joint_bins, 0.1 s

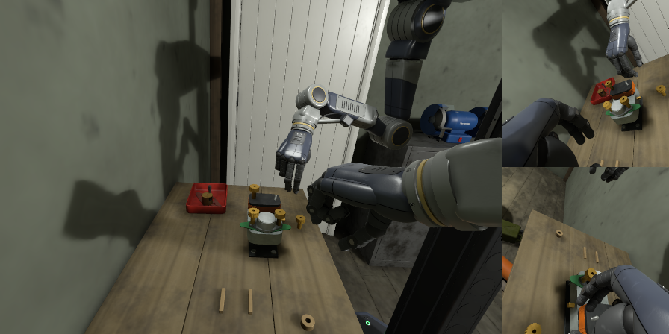R joints -13 -1 2 105 29 -80 -51, 377 -52 141, 1 0 -100, 45 89 0, 30, tips 15 24 124, 24 69 125, 6 69 125, -10 40 66, -21 39 59. L joints 86 18 -58 101 71 -97 -70, 396 245 227, 15 -27 -95, -47 82 -31, 32, tips 15 -23 124, 24 -70 126, 7 -70 125, -10 -40 66, -21 -39 60. Torso joints 785. Base. Camera 534 518 430, -6 -92 -39, -100 4 6

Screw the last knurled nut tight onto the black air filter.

129 133 128 117 135 115 97 79 128 128 128 128 128 128 128 128 128 128 128 128 128 128 128 128 128 128 128 128 128 128 85 128 128 128 128 128 128 128 128 128 128 128 128 128 128 128 128 128 128 128
